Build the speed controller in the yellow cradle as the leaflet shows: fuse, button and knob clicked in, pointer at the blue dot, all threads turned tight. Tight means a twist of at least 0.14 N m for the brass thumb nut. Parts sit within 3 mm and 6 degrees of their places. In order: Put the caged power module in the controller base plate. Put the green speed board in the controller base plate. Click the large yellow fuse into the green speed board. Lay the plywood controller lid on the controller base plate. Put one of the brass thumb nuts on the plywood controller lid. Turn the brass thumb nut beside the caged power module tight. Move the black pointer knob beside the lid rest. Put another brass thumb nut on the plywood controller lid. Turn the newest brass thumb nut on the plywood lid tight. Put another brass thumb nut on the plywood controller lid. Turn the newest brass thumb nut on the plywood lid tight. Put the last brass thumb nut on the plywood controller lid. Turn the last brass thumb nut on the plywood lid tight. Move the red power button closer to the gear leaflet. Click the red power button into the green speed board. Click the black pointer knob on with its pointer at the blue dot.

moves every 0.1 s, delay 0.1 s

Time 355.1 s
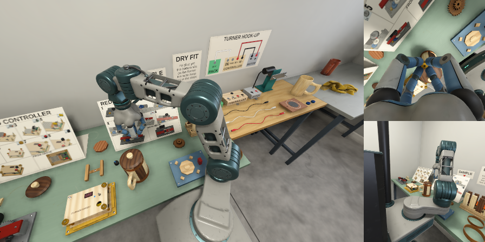C546 R440620347501600500539499408014t500484657i517500657m500517657r483500657e507558323

R449498477500485501500
R449499475500484500500
R449500474500485500500
R450501473500485501500e454502488
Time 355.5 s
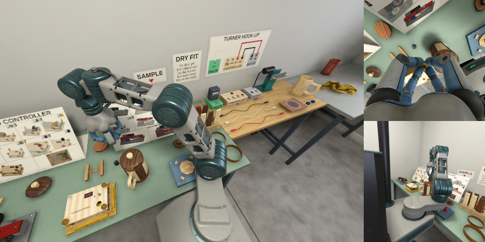C546 R418619337501600500559499419014t500484657i517500657m500517657r483500657e488562323

R452503471500486501500e456502484
R453506469500486501500e456504482
R454508467500487501500e457510482
R456511466500487500500e457514481
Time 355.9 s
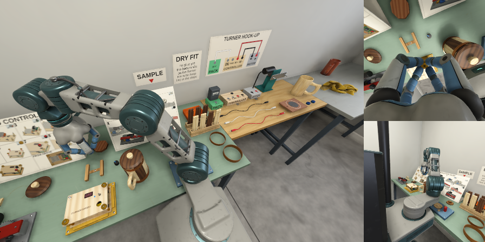C546 R398621325501600500574499433014t500484657i517500657m500517657r483500657e468563317

R461516463500489500500e462519482
R466521461500491501500e468523486
R475525462500494501500e475528490
R485528465500497501500e485528491
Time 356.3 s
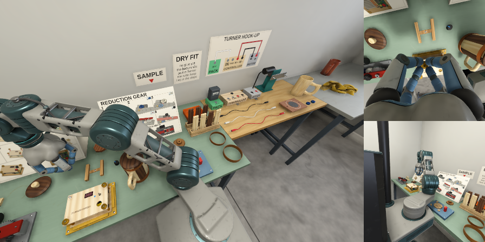C546 R381628310501600500584499446014t500484657i517500657m500517657r483500657e452570309

R494528470e494527493
R500524477
R502519487
R502514495
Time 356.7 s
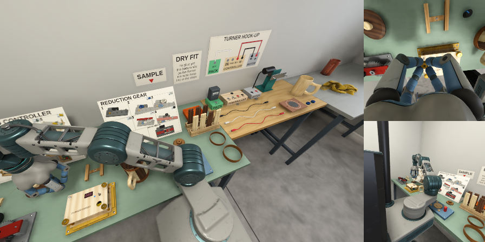C546 R377639297501600500586499449014t500484657i517500657m500517657r483500657e447583306

R501508499
hold
hold
hold
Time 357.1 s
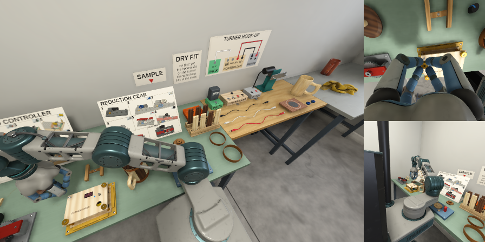C546 R377643295500600500586500449014t500484657i517500657m500517657r483500657e447586306

hold
hold
R501503497
R502507494i489500495m500487493
R502512492
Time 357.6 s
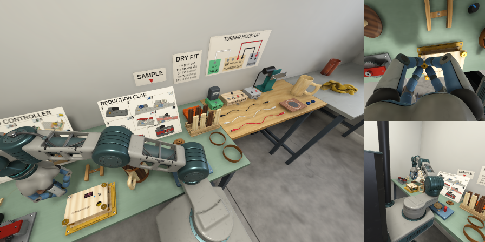C546 R377643295500600500586500449014t500484657i517500657m500517657r483500657e448586306

R501516493
R500518496
R500517498
R501514499
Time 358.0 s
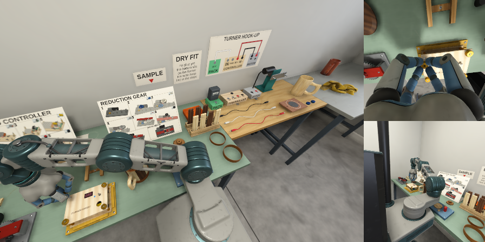C546 R378649292500600500586500449014t500484657i517500657m500517657r483500657e448593305

R501510500
R500507500
R500505501
R500503501
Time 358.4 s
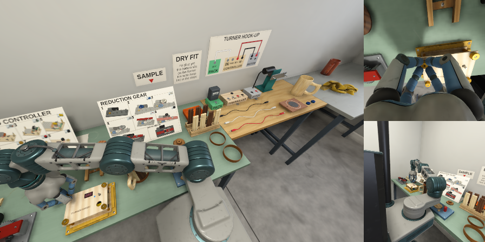C546 R378654292500600500586500449014t500484657i517500657m500517657r483500657e447597305

R500502500
hold
R500501500
hold
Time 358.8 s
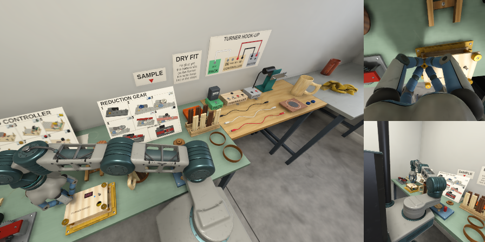C546 R378655292500600500586500449014t500484657i517500657m500517657r483500657e448598305

hold
R500501500
R501502500
R501503500
R500502500500503500500
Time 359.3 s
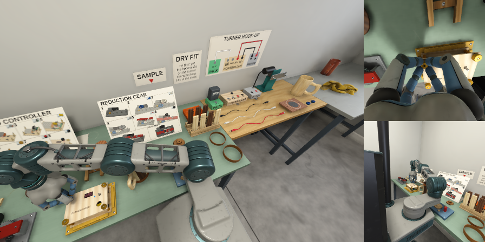C546 R378656292500600500586500449014t500484657i517500657m500517657r483500657e448599305

R500501500500522500500
R500500500500542500500
R500500500500551500500
R500500500500553500500
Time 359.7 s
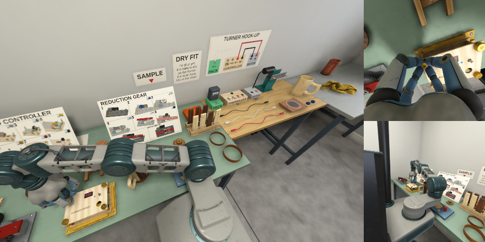C546 R378657292500600500566500425014t500484657i517500657m500517657r483500657e448598304

R500500500500553500500e501485498
R500500500500553500500
R500500500500553499500m501488494
R500500500500554500500
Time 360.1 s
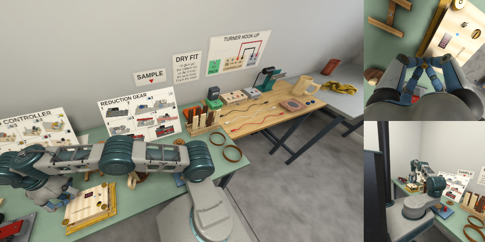C546 R378657292500600500494500400014t500484657i517500657m500517657r483500657e449593304

R500500500500554500500
R500500500500553500500e499497500
R500501500500553499500
R500500500500553500500e500499500
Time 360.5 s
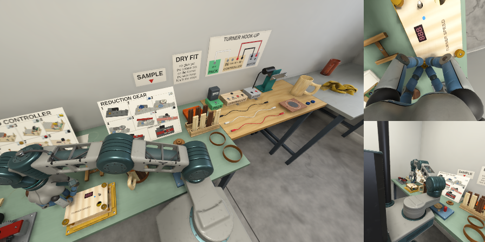C546 R378657292500600500425500433014t500483657i517500657m500517657r483500657e449591303

R500500500500553500500
R500500500500554500500
R500501500500554500500e500498500
R500500500500553500500
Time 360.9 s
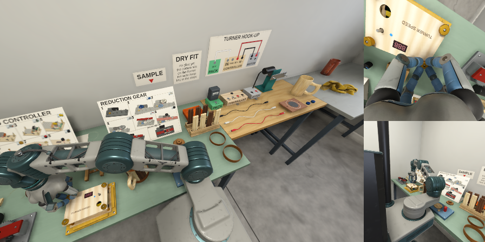C546 R378657292500600500400500506014t500483657i517500657m500517657r483500657e449589303

R500500500500553500500
R500501500500554500500e499500500
R500500500500554500500
R500500500500554500500
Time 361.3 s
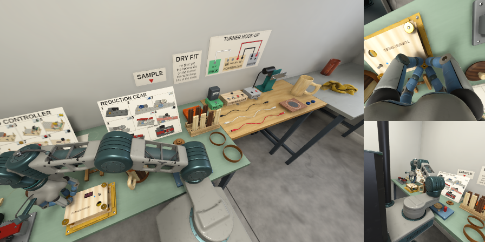C546 R378657292500600500434500575014t500484657i517500657m500517657r483500657e449589303

R500501500500553500500e499499500
R500500500500553500500
R500500500500554500500e499500500
R500501500500554500500
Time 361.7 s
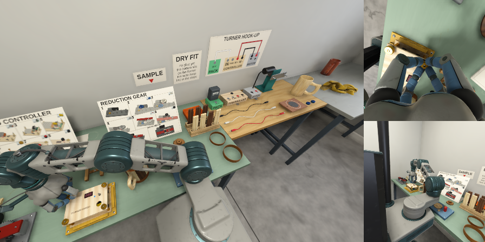C546 R378657292500600500506500600014t500483657i517500657m500517657r483500657e449588303

R500501500501553500500e500501498
R500501500501550500500
R500501500500532500500
R500500500500512500500
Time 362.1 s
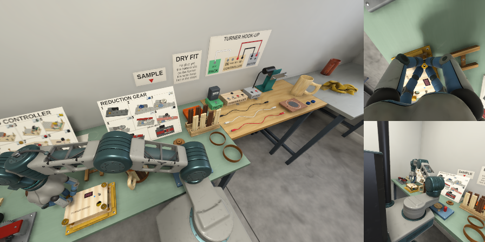C546 R378657292500600500574499568014t500484657i517500657m500517657r483500657e449588303

hold
hold
R500501500500500500500t500505498i492499496m501491496r509499496
Rt500502499i497500499m500497499r503500499
Rt500499500i501500500m500501500r499500500
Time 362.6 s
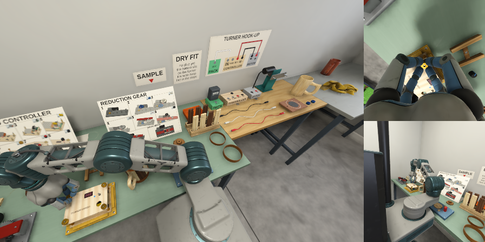C546 R378657292500600500581500559015t500483657i517500657m500518657r483500657e449588303

Rt500497500i503500500m500503500r497500500
Rt500495500i505500500m500505500r495500500
Rt500493500i506500500m500506500r494500500
Rt500495500
Rt500498500m500502500
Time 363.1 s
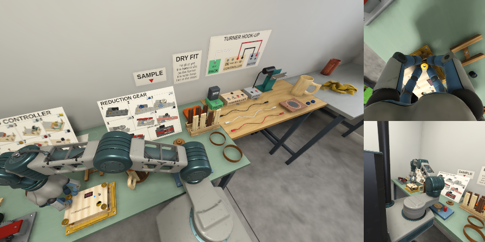C546 R378657292501600500581499559027t500477657i523500657m500523657r478500657e449588303

R500499500500496500500i501500500
R500499500500478500500
R501499500500459500500
R501500501499450500500e501503503
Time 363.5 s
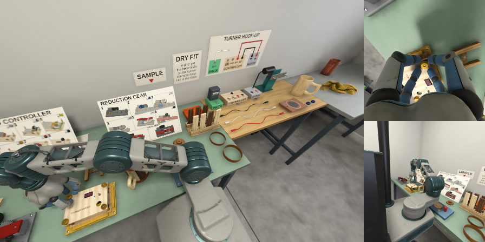C546 R378657292501600500566499575029t500476657i524500657m500524657r476500658e449587303

R500500500499448500500
R500500501500447500500
R500499500500447500500
R500499500500447500500
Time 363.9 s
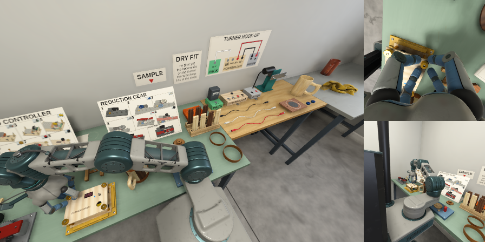C546 R378657292500600500495500600029t500476657i524500657m500524657r476500658e449588303

R500500501500447500500e501503500
R500500500500447500500
R501500500500447500500
R500500499499447500500e499503502
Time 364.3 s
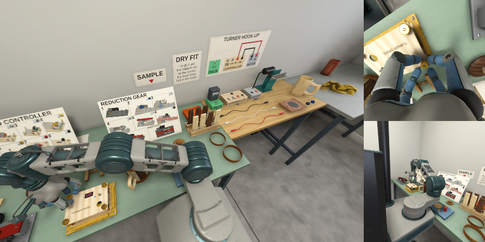C546 R378657292500600500427500568029t500476657i524500657m500524657r476500658e449589303

R500500500499447500500
R500500501500447500500
R500500500500447500500
R500500499500448500500
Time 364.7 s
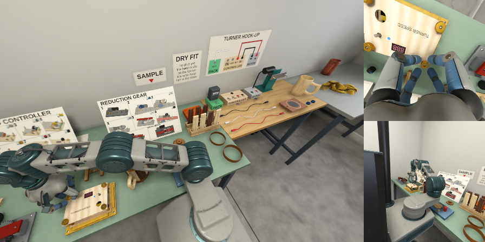C546 R378657292500600500400500496029t500476657i524500657m500524657r476500658e449590303

R500500500500448500500
R500500500500447500500e501506500
R500500500500447500500
R500500500500447500500
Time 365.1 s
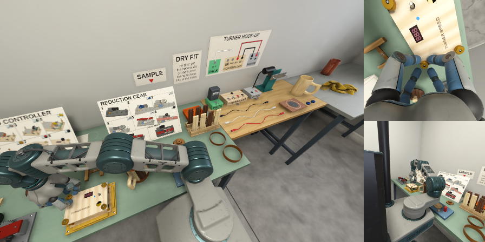C546 R378657292500600499431500428029t500476657i524500657m500524657r476500658e449591304

R500500500500447500500
R501500500500447500500
R501500500500448500500
R500499500500448501500
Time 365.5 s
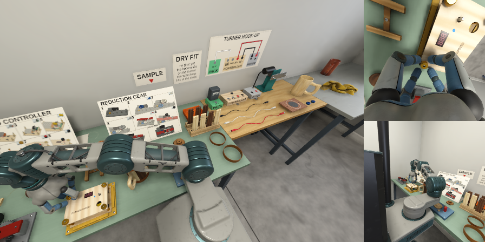C546 R378657292501600500502500400029t500476657i524500657m500524657r476500658e449592304

R500499500500447501500
R500500500500447500500
R500500500500451500500
R500500500500469500500e500505500
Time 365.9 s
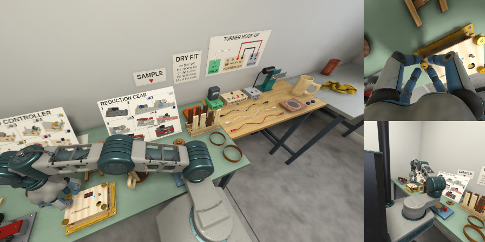C546 R378657292501600500571500429029t500476657i524500657m500524657r476500658e449593303

R500500500500488500500
hold
hold
Rt500504500i495500500m500495500r505500500
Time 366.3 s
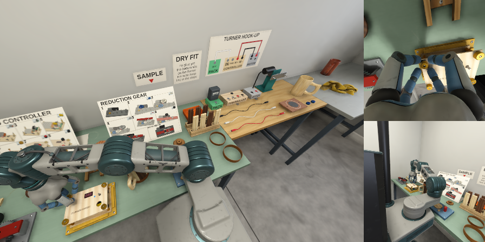C546 R378657292501600500583499444029t500476657i524500657m500524657r476500658e449594303

hold
Rt500504500m500495500r505500500
Rt500505500i495500500m500495500r505500500
Ri495500500m500495500r505500500
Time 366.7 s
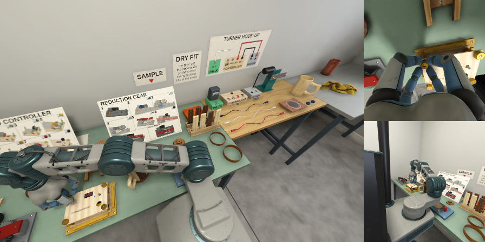C546 R378657292501600500583499444020t500480657i520500657m500519658r481500658e449594303

Rt500505500i495500500m500499500r505500500
Rt500502499i497500498m500496498r504500498
Rt500504497i493500495m500491495r508500495
Rt500507496i488500493m500486493r513500493
Rt500507496
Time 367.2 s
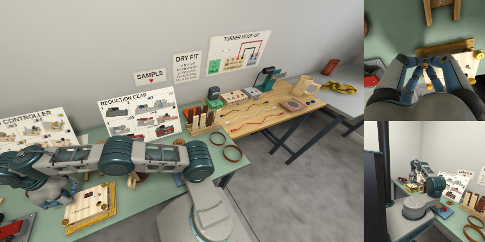C546 R378657292501600500583499444016t500483657i518500657m500518658r483500658e449594303

R501499500500504500500m500488494
R500499500500522500500
R500500500500543500500
R500500500500553500500
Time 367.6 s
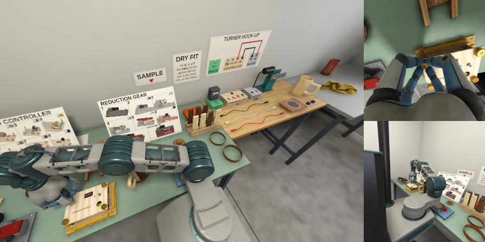C546 R378657292501600500575499434015t500483657i517500657m500517657r483500657e449593303

R501500500500555500500
R500500500500556500500e500496500
R500500500500556500500
R500500500500555499500e499499500
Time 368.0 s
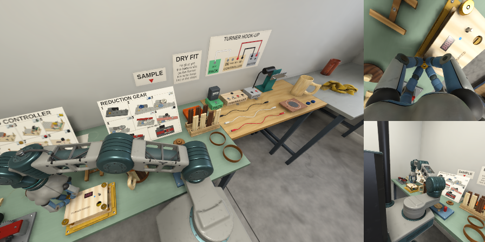C546 R378657292500600499505499400015t500483657i517500657m500517657r483500657e449590304

R500500500500555499500
R500500500501555500500e500499499
R500500500501555500500
R501500500500556500500
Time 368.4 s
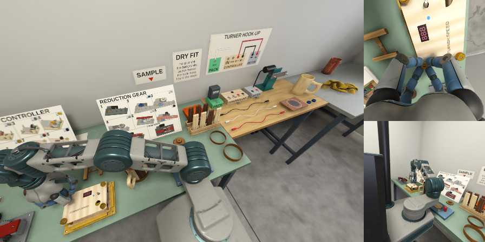C546 R378655292500600500431500428015t500483657i517500657m500517657r483500657e449588303

R500500500500556500500
R500500500500555500500
R501500500500555500500
R500500500500555500500e499501500
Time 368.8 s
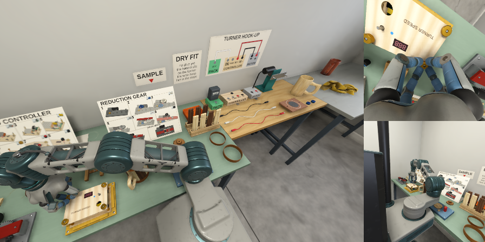C546 R378657292500600500400500501015t500483657i517500657m500517657r483500657e449588303

R500500500500555500500
R500499500500555500500
R500500500500555500500
R500500500500556500500e500499501
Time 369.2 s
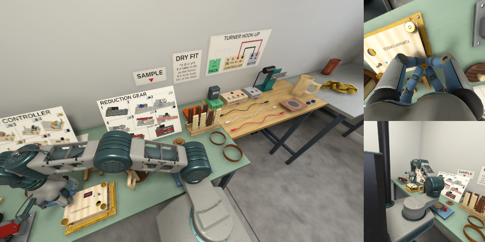C546 R378656292501600500431500573015t500483657i517500657m500517657r483500657e449587303

R500499500500556500500
R500500500500555500500e500499501
R500500500500555500500
R500499500500555500500e500500501
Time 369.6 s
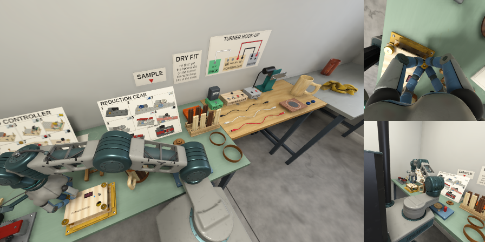C546 R378657292501600500506500600015t500483657i517500657m500517657r483500657e448587303

R500499500501556500500
R500499500501556500500
R500500500500552500500e502500502
R501499500500533501500
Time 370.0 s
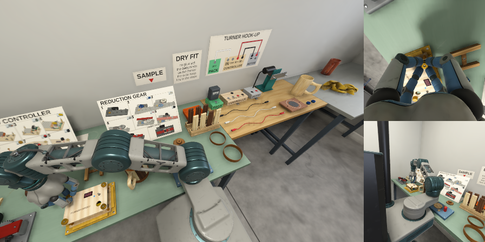C546 R378657292501600500577499564015t500483657i517500657m500517657r483500657e448586303

hold
hold
R500500500
Rt500505498i492500496m500491496r509500495
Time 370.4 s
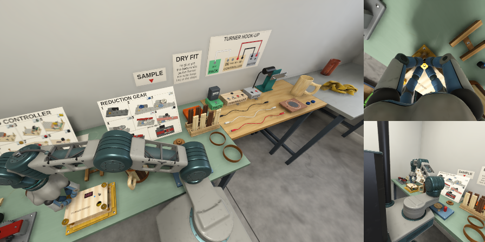C546 R378657292500600500592500540015t500483657i517500657m500517657r483500657e449587303

Rt500502500i497500499m500497499r503500499
Rt500499500i501500500m500501500r499500500
Rt500497500i503500500m500503500r497500500
Rt500495500i505500500m500505500r495500500
Rt500496500
Rm500504500r496500500
Rt500499500
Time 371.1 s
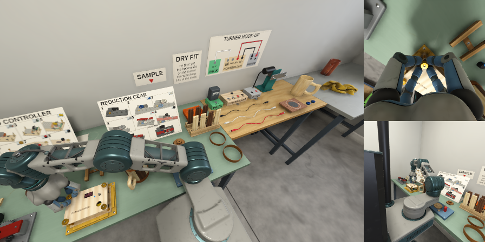C546 R378657292500600500592500540024t500478657i522500657m500522658r479500658e449587303

R500499500500497500500t500499500i501500500r498500500
R500499500500478500500
R500499500500457500500
R500499500500446500500t500499500i501500500e500502500
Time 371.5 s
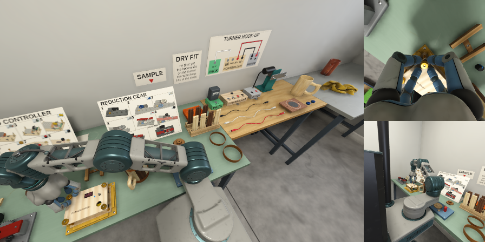C546 R378657292500600500586500551028t500477657i523500657m500524657r476500658e449587303

R500499501500445500500
R501500501500445500500
R500500500500444500500e501503500
R500500499500444500500
